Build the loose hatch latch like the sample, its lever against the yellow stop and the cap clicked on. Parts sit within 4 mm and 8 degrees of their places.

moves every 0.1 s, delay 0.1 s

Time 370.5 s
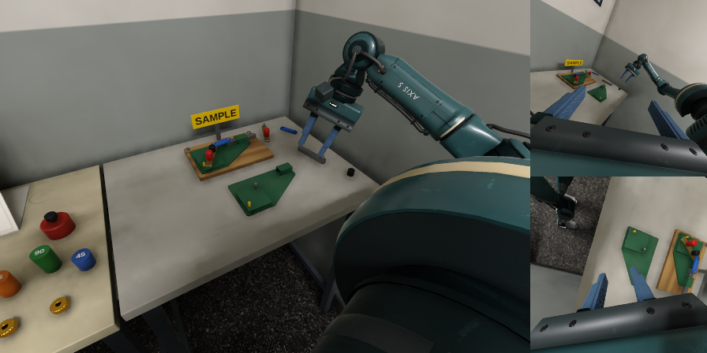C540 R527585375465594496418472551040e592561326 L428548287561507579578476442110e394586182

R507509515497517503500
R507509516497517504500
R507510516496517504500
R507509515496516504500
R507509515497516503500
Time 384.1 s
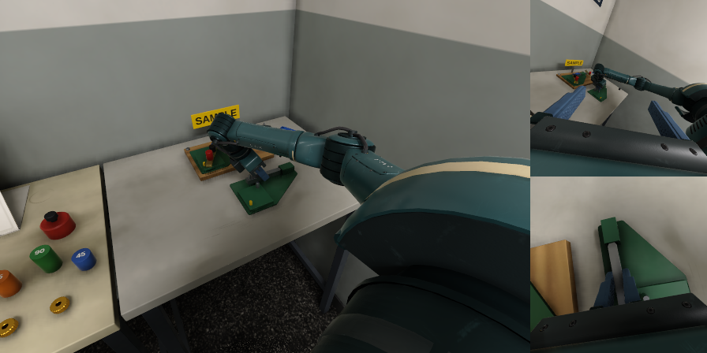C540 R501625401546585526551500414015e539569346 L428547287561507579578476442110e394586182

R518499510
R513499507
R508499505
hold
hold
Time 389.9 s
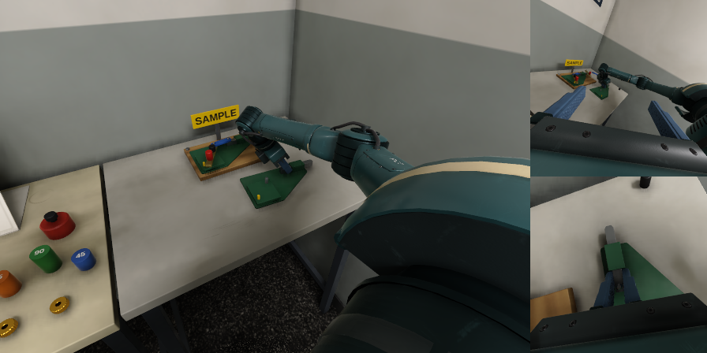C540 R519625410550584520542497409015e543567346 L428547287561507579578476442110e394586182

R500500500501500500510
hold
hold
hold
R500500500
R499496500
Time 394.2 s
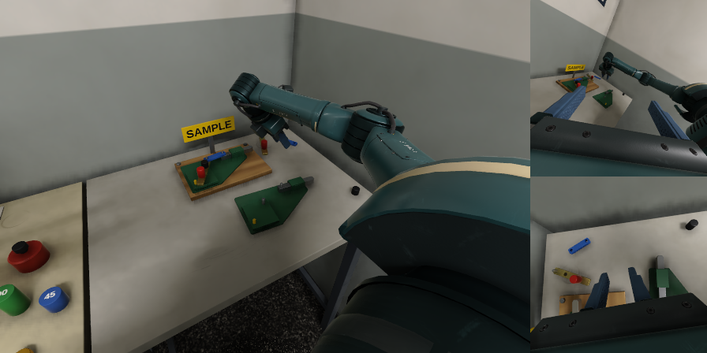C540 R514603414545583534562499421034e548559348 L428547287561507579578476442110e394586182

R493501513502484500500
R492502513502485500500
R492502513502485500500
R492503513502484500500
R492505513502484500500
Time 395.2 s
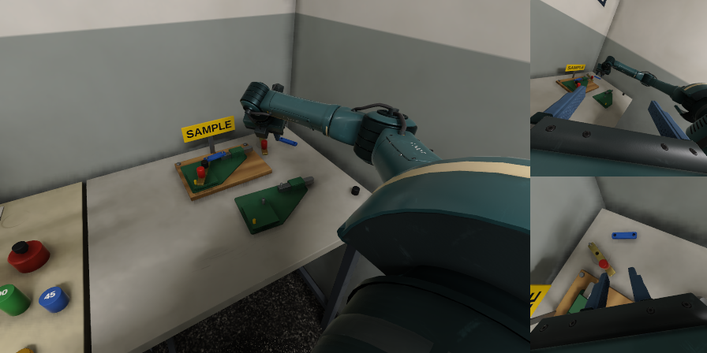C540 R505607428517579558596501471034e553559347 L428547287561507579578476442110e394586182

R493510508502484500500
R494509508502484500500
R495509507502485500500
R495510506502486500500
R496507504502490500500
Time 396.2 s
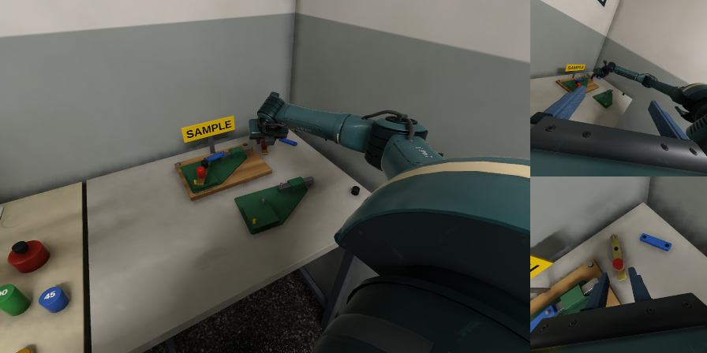C540 R501615434492577564599500512034e557561346 L428547287561507579578476442110e394586182

R500501501
R500508507
R499515513500499500500
R499519516
R499519516500499500500
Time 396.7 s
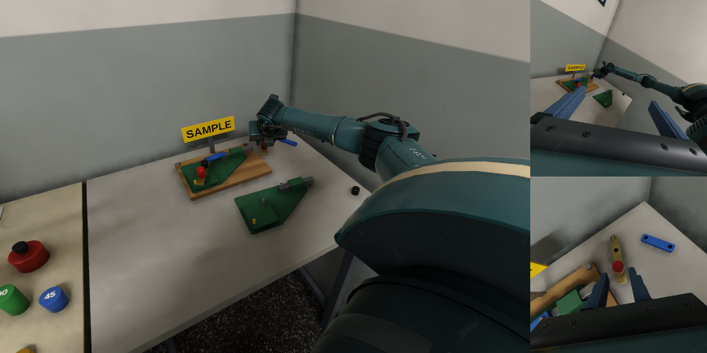C540 R500618437492577564599500513034e554563346 L428547287561507579578476442110e394586182

R498514512
R499508507
R500504503
hold
hold
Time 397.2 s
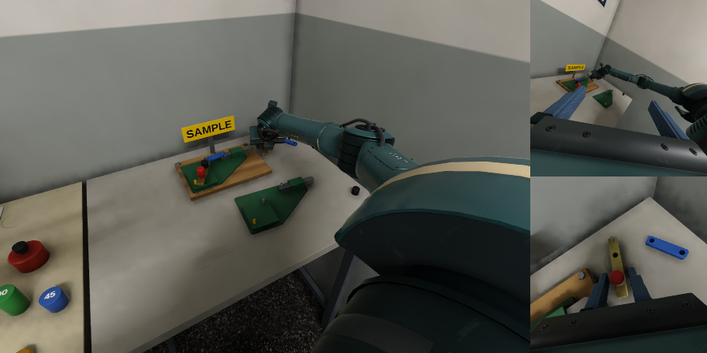C540 R500624442491577564599500514034e546566346 L428547287561507579578476442110e394586182

R500500499500500500466
hold
hold
hold
hold
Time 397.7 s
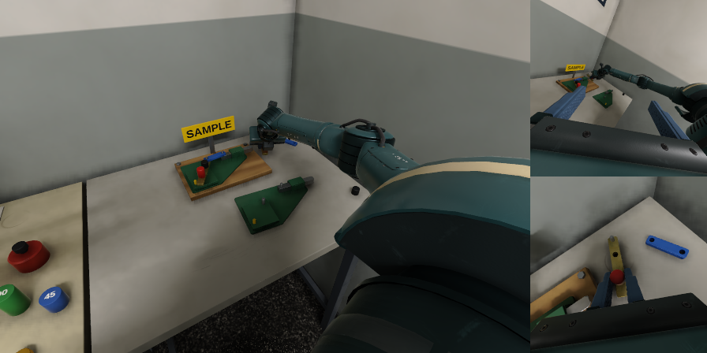C540 R500625442491577564599500514021e546566346 L428547287561507579578476442110e394586182

hold
R500494499
R500488496
R499478489500501500500
R499471481500502500500
R499470472500503500500
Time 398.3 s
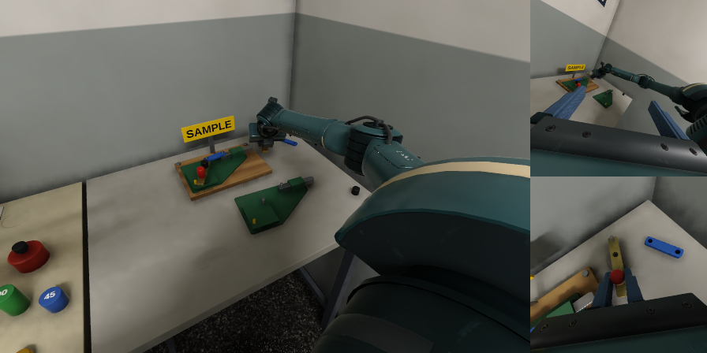C540 R500620439492577563599500513021e550564346 L428548287561507579578476442110e394586182

R498473464500503500500
R497479459500503500500
R497484456500503500500
R498488455500503499500
R498492455500503499500
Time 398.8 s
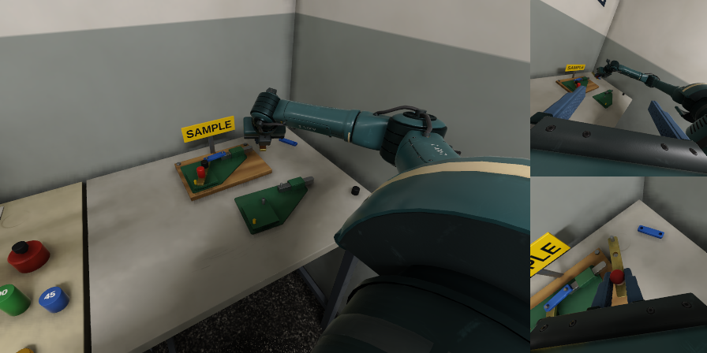C540 R498607420495577564600500508021e564558344 L428547287561507579578476442110e394586182

R497495454500504500500
R497498454500504500500e509495497
R497500454500503500500
R497503454499503500500
R497507454499503500500
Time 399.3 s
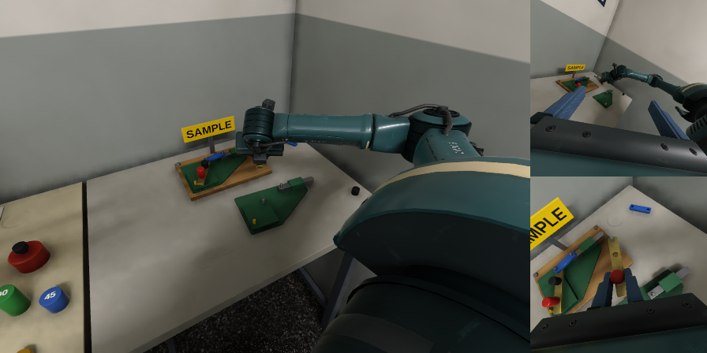C540 R497605395499576565600500501021e571556342 L428548287561507579578476442110e394586182

R497510454500504500500
R497514457500504499500
R497517462
R498515473500502500500
R499511483
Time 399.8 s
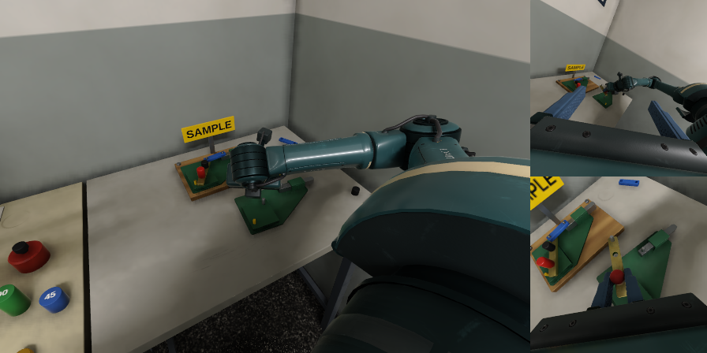C540 R496611371503577564600500496021e569561342 L428548287561507579578476442110e394586182

R500506492
hold
hold
hold
R503500496
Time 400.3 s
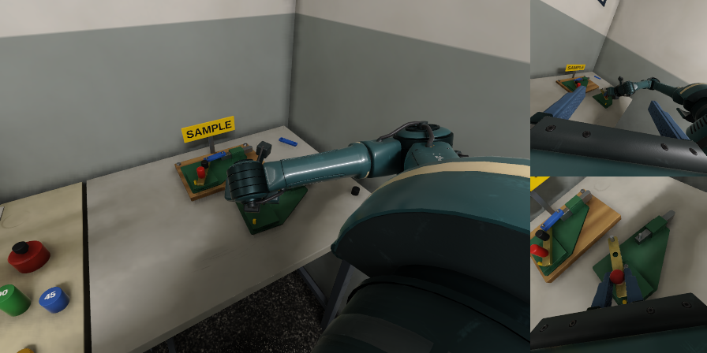C540 R496614366503577564600500494021e568563342 L428548287561507579578476442110e394586182

R506501491
R507502489500501499500
R506502490
R504503493
R503503496
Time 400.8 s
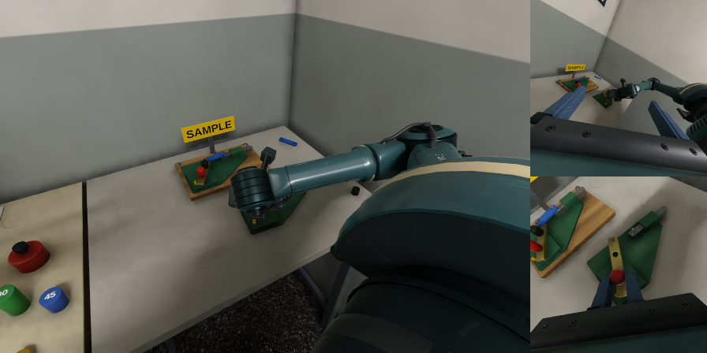C540 R498615362505577564600499494021e569563341 L428548287561507579578476442110e394586182

R502503498
R500505500
R500506500
R500507500
R500508500
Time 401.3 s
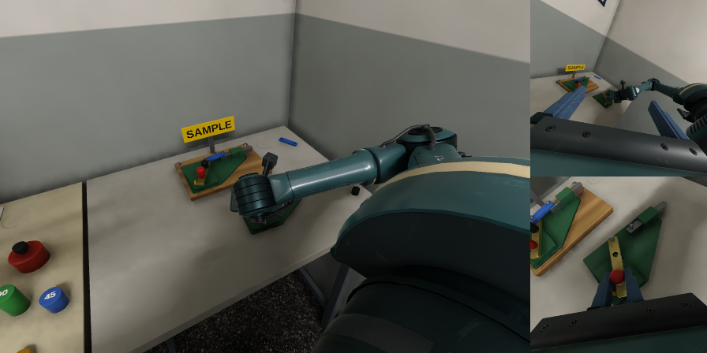C540 R499617361504577564600500494021e570564341 L428548287561507579578476442110e394586182

R500510501
R500507500501501500500
R499504501501502500500
R499503501500503500500
R499501501500503500500
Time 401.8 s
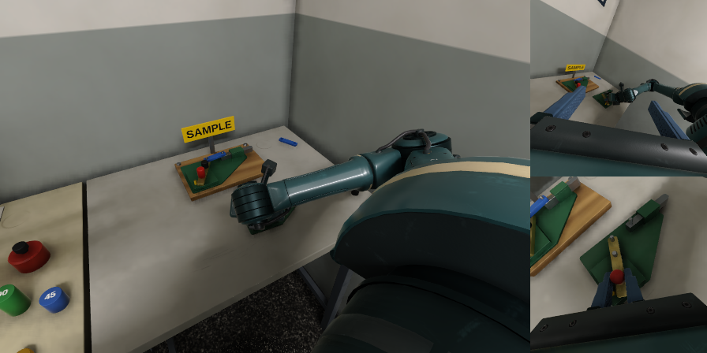C540 R499621361506577564600499492021e568566340 L428548287561507579578476442110e394586182

hold
hold
R500500501500500500511
hold
hold
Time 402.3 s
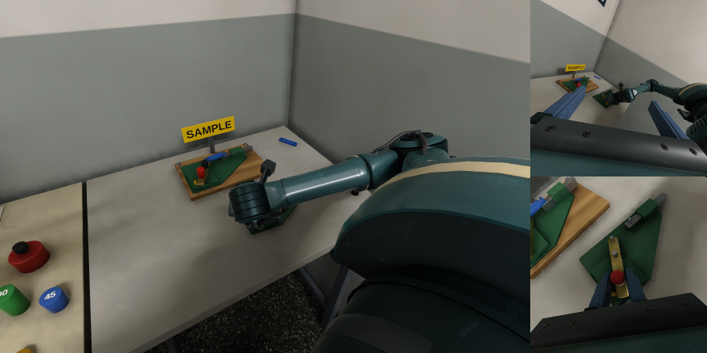C540 R498621361507577564599499489030e567566341 L428548287561507579578476442110e394586182

R500500499
hold
R500497499
R500492498
R500484497
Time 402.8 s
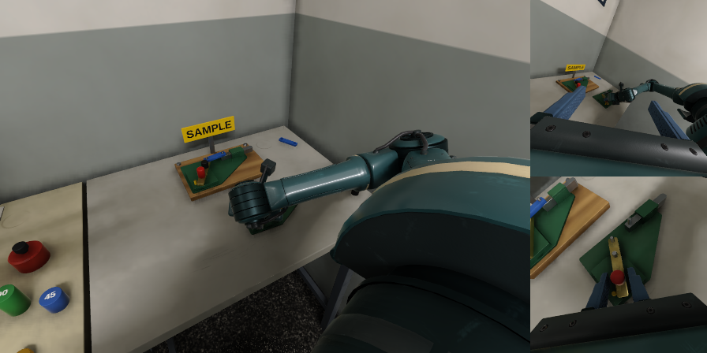C540 R499620361507577564599499490032e567566341 L428548287561507579578476442110e394586182

R500478496e499491503
R499474496e499490504
R500473496e499491503
R500479498
R500486499
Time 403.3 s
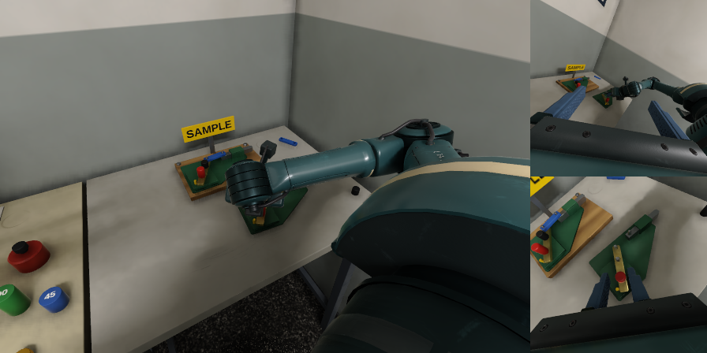C540 R498608359507577564599500489032e567562342 L428548287561507579578476442110e394586182

R500493499
hold
hold
B500500501
B501500509
B503498523
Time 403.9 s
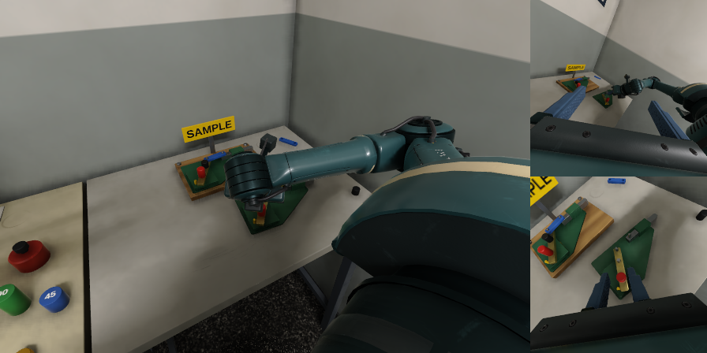C540 R498605359507577564599499489032e568561342 L428548287561507579578476442110e394586182

B506497539
B508496552
B509495562
B510494567
B510495568
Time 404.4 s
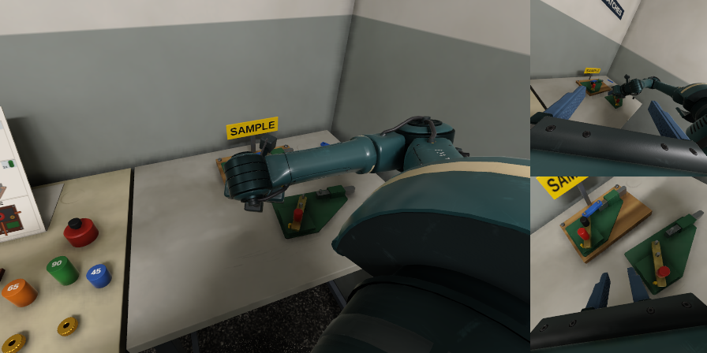C540 R498605359507577564599499489032e571561340 L428548287561507579578476442110e393586184

B510495564
B509496556
B507497544
B504498530
B501499514
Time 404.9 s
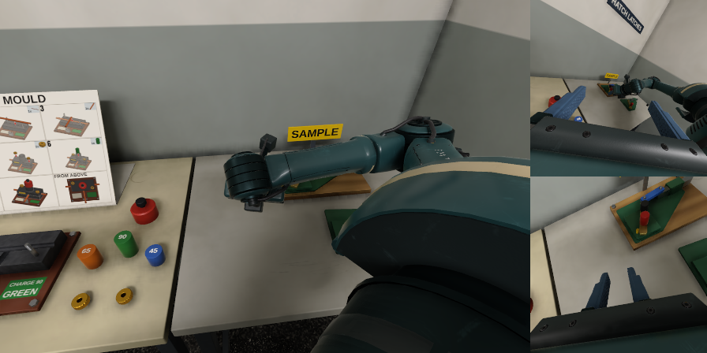C540 R498605359508577564599499489032e569561341 L428548287561507579578476442110e394586182

hold
hold
hold
hold
hold
R506499503500501500540
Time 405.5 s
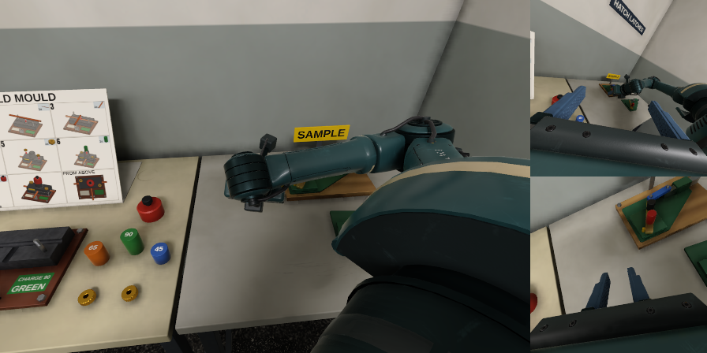C540 R498605359507577564599499489032e567561342 L428548287561507579578476442110e394586182

R514497508500503500540
R526496514500506500540
R535496519499508501540
R540496521499510501540
R542496522499510500536
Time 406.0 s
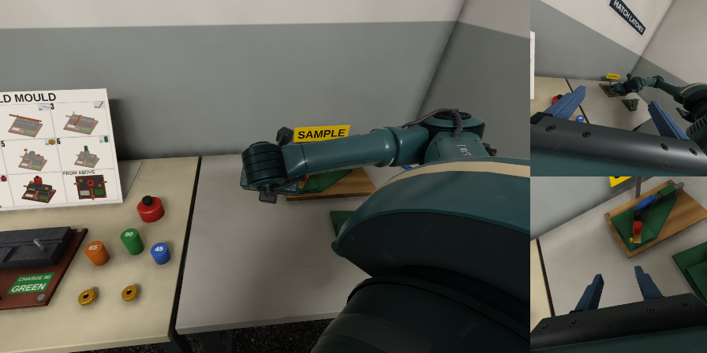C540 R509604364512577563598500481059e577555339 L428548287561507579578476442110e394586182

R543498523500510500500
R544499524500510501500
R545500524499510501500
R545500524499511500500
R544501524500511500500
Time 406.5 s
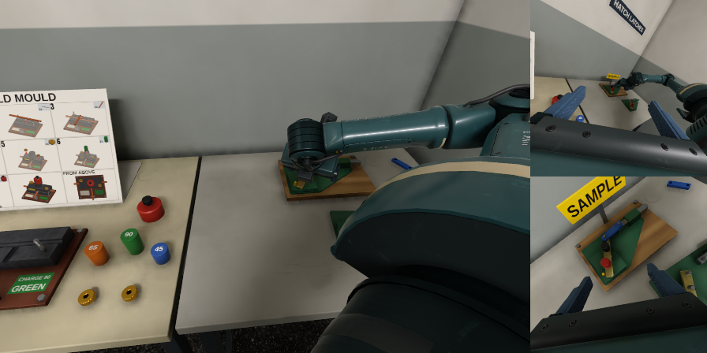C540 R533603377523578558593500462095e592542329 L428548287561507579578476442110e394586182

R544502523500510501500
R544503523499510501500
R543504523499510500500
R542504523499510500500
R542505522500510501500e504499495
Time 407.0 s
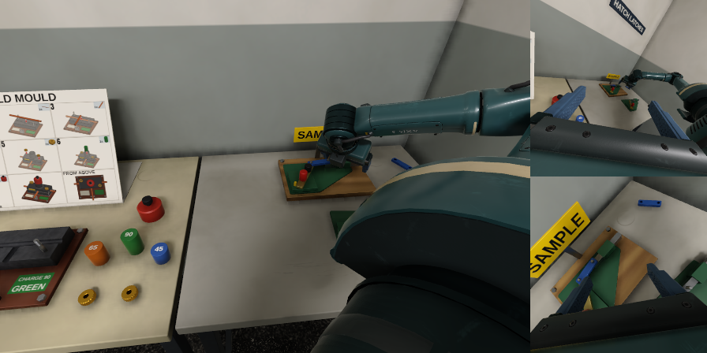C540 R558604391534579551583500445095e597535323 L428548287561507579578476442110e394586182

R543506522500510501500
R542507522500510501500
R542508522499510500500
R542509523499510500500
R542511523500510501500
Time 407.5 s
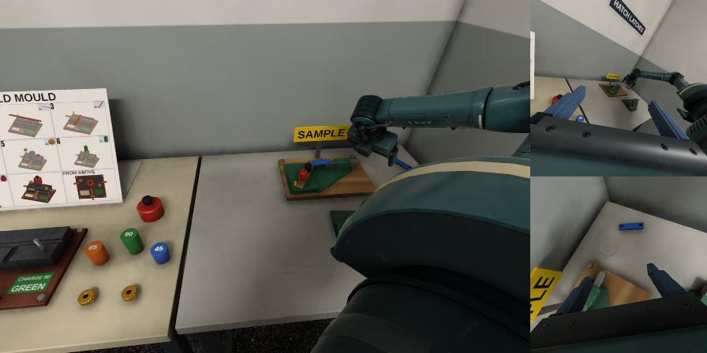C540 R581608403542580543571500430095e598535322 L428547287561507579578476442110e394586182

R542513522500510501500
R540515521499510500500
R536516519499509500500
R527513514500507500500
R517508509500505500500
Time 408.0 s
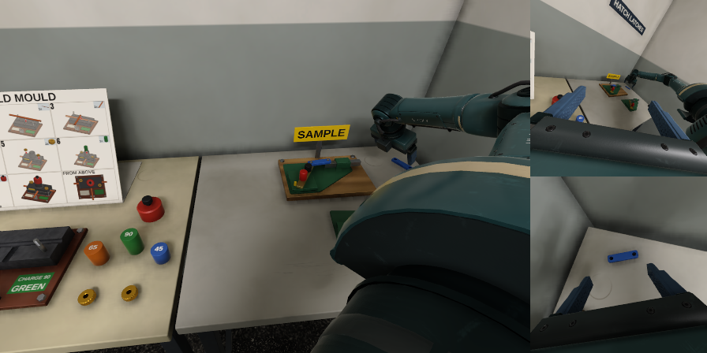C540 R604615415549581533556500417095e592542329 L428547287561507579578476442110e394586182

R508504504
hold
hold
hold
R505508501501499500500
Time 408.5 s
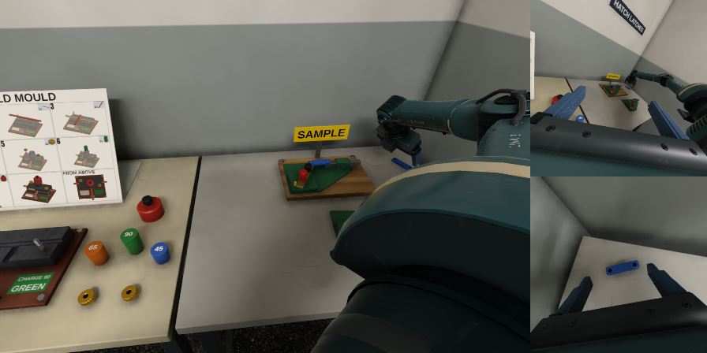C540 R609617417550581531553500415095e590545331 L428547287561507579578476442110e394586182

R511515502501498500500
R513518504500498500500
R511517504500498500500
R508513504
R505509503
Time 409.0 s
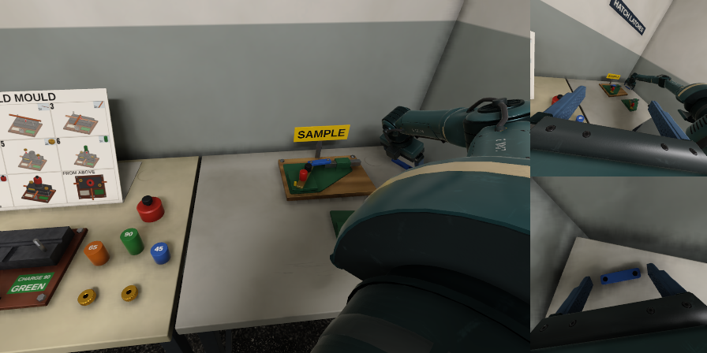C540 R614625419549581533555500417095e588549332 L428547287561507579578476442110e394586182

hold
R501501500
R500501500500500500460
R500501500500500500460
R500500500500500500460
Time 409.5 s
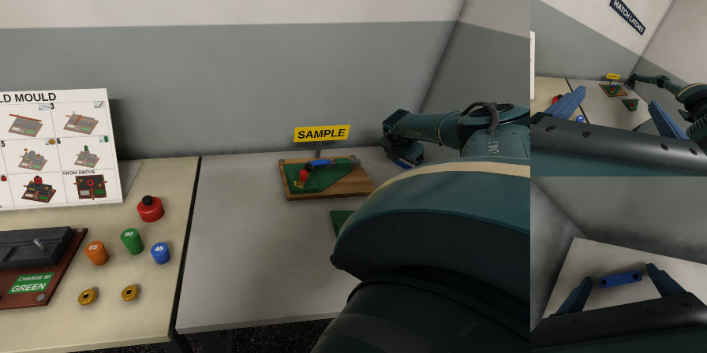C540 R615627419549581532555500417091e586551333 L428547287561507579578476442110e394586182

R500500501500500501460
R500500501500500501460
R500500500501500500490
R500500500501500500490
R500500500500500500490
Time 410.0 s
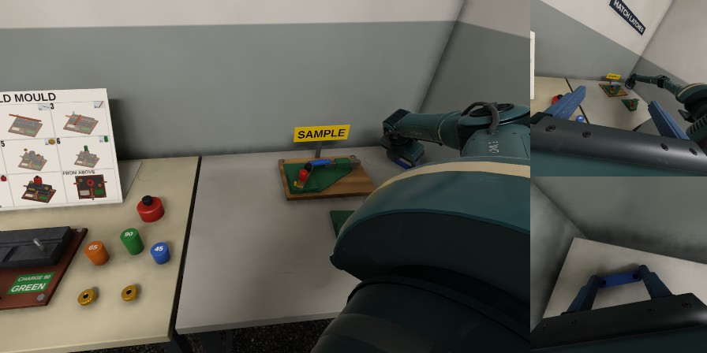C540 R615627420549581533555500417071e586551333 L428547287561507579578476442110e394586182

hold
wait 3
R499496498500499500500
R496491495500497500500
R493484491500494500500
R488480486500491500500
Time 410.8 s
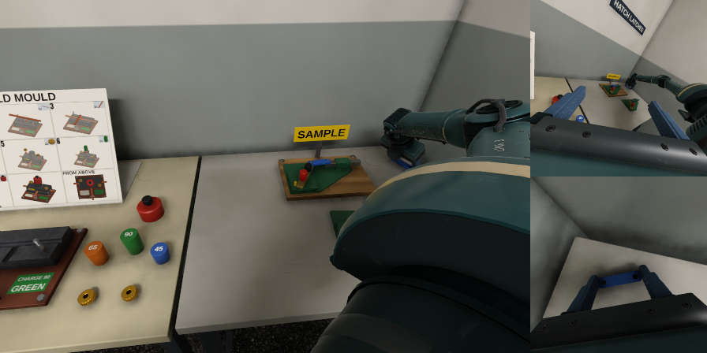C540 R614625418548581534557500418071e588548332 L428547287561507579578476442110e394586182

R484481480500487500500
R481485476500484500500
R479488474500483500500e518472475
R477491473500483500500e514475477
R477493473500484500500e511477478
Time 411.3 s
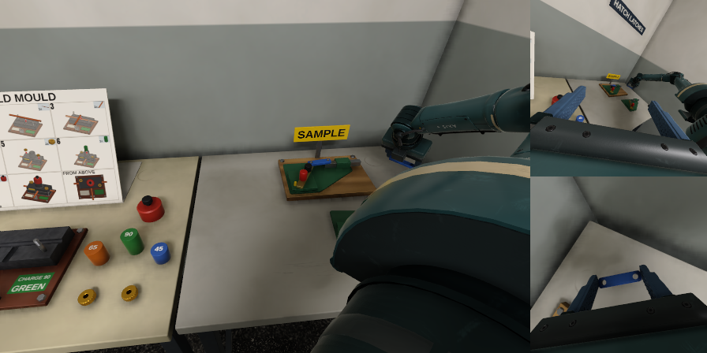C540 R605616407538581545576500435071e599532320 L428547287561507579578476442110e394586182

R477495473500484499500
R477496474500484500500
R478497473500484500500
R479498473500484500500
R478499473500484500500
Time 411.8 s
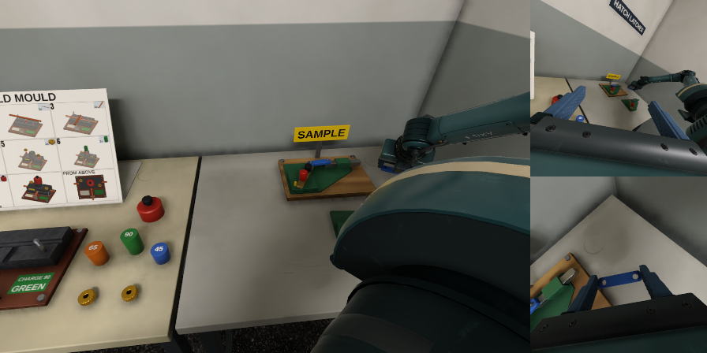C540 R593614392523581554592500461071e604521309 L428547287561507579578476442110e394586182

R478500472500483500500
R477500472500483500500
R477501472500484500500
R478503472500484499500
R479504473500484500500
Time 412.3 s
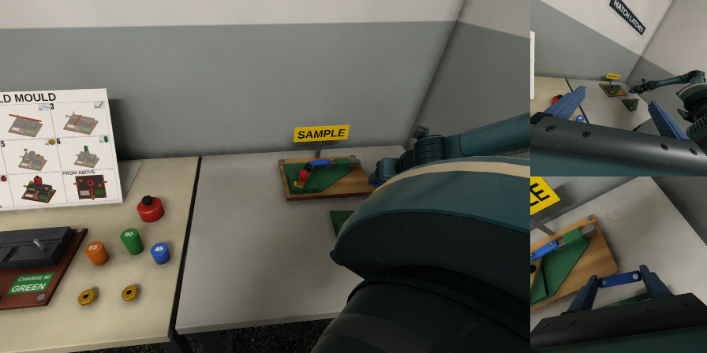C540 R580613376505581559600501491071e607516299 L428547287561507579578476442110e394586182

R481505475499486500500e507505484
R486504482499490500500e507508486
R492503490500494500500
R496502495500497500500
hold
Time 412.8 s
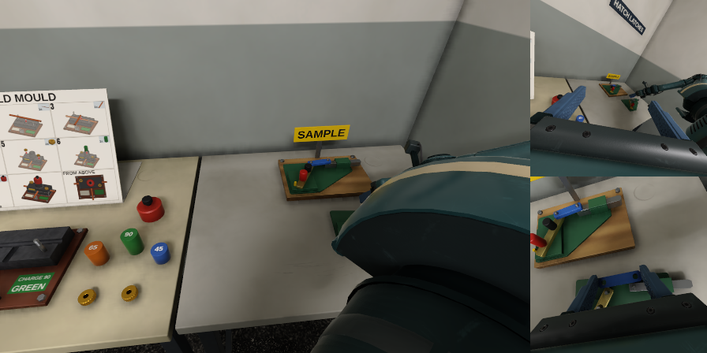C540 R571615365492581558599500514071e610518292 L428547287561507579578476442110e394586182

hold
hold
R500501497
R500502494e504505493
R500502492e505507490
R501502492e504506490
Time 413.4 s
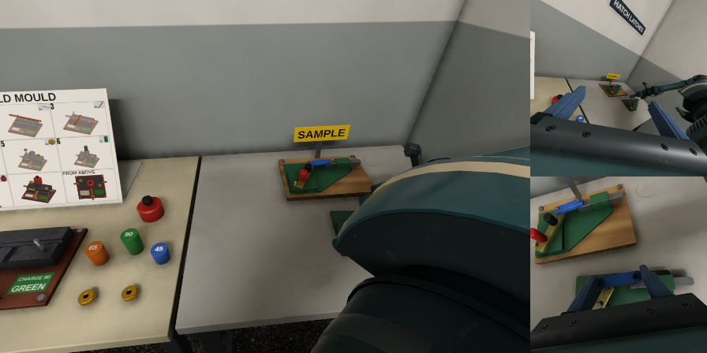C540 R571616363491581558599500515071e611519290 L428548287561507579578476442110e394586182

R501502495500500499500e503506493
R500503497e502506497
R500504499e502507498
R500505500e502509499
R500506500e503510498
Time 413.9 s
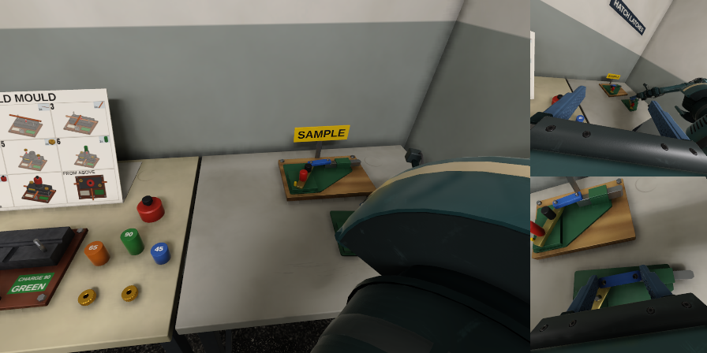C540 R571618361492581558599500515071e612523287 L428548287561507579578476442110e394586182

R500507500e503511498
R500508500e503511498
R500510500e503510498
R500511500
hold
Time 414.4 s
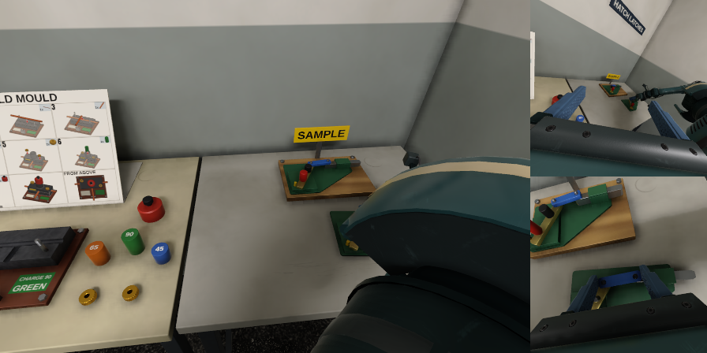C540 R571619362493580560599498515072e614528286 L428548287561507579578476442110e394587182

R500508500
hold
hold
R501505500
R501501500
R501496500
